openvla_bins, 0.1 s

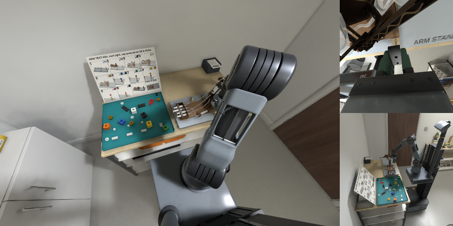R 293 -33 734, 0 56 83, 96 -24 16, 23. Base. Camera 682, 0 -57 -82

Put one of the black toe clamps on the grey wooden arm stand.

128 130 131 128 128 128 0 128 128 128
